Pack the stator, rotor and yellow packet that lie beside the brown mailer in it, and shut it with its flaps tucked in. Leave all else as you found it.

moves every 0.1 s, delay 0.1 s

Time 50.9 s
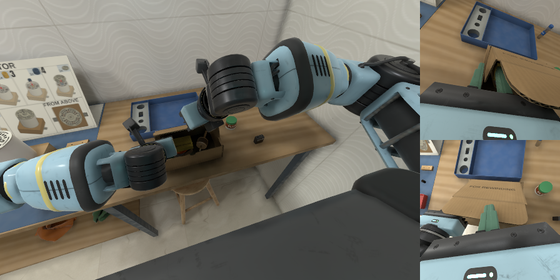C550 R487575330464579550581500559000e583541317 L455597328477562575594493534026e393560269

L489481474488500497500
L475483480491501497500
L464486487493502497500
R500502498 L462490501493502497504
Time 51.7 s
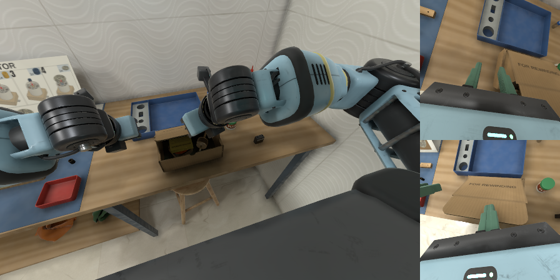C550 R488579327464579550581500559000e583542317 L437587328489582557595493529037e378550257

R506533482 L513506543493503496500
R505532485e501516499 L525508540494503496511
R504530489 L533510536495503497500
R503528492 L537511534496502498510
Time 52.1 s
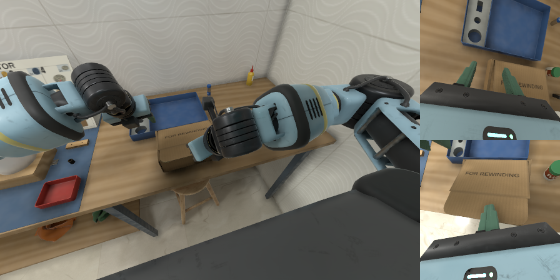C550 R490592320463579550581500559000e584549317 L444589346497588548596489526057e388549267

R502526494 L538512533496502498500
R501522496 L539513532496502498510
R501519497500500499500 L538514530496502498500
R501517498 L531518526497502498500
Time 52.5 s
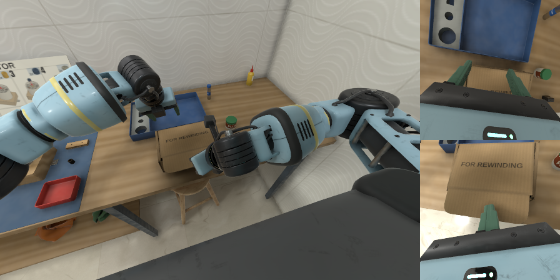C550 R491603317463579550581500559000e584556316 L460594360501591542596488523078e407551278

R500516499 L521525519
R500516501e501506498 L512531513500500500500
R499515502e502505499 L507532509
R499516503e500506499 L504527503500500500503
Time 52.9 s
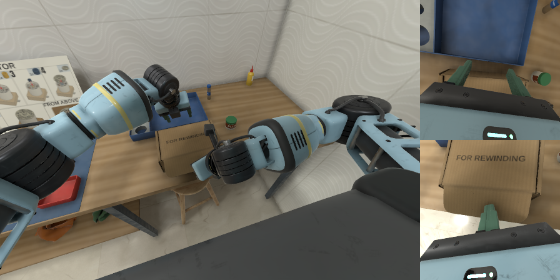C550 R491609318464579550581500559000e584560316 L468605368503592539597487523078e422555283

R499517505 L504520494
R499514505 L503511491
R499511503 L503506492
R500509502 L502503496
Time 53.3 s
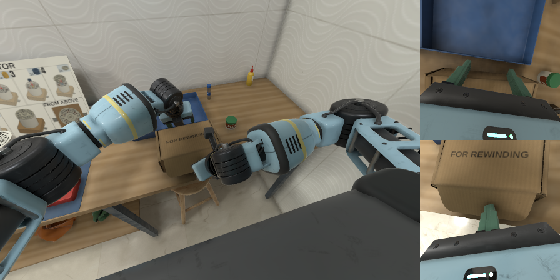C550 R490613320463578551581499559000e584562315 L469612366503592540597487523081e422559282

L501502498
R500508501
hold
hold
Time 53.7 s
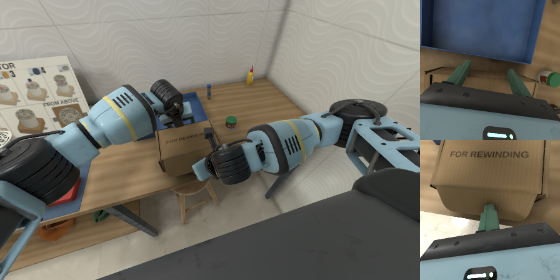C550 R490614320463578551581499559000e584563315 L469612365503592540596487523081e422559282

R500507502498499499500
R499507503498498499500
R498508505
R497508507
